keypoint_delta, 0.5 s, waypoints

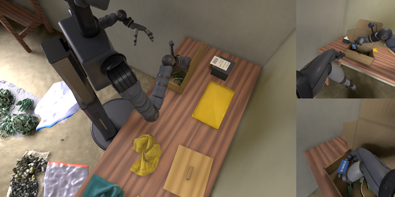R 197 1014 799, 1 83 56, 100 0 -1, 30, tips 16 15 124, 15 75 125, 7 45 63, -10 43 56, -22 42 51. L -57 967 928, 21 66 -72, -98 14 -15, 96, tips 15 12 123, 21 -106 124, 4 -106 125, -13 -107 122, -28 -105 102. Base. Camera 1915, -2 89 46, 100 3 0

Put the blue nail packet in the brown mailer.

R500567500515499499485499500t500509499i501491499m500500500r500500500l500500500 L500500500 B500500500
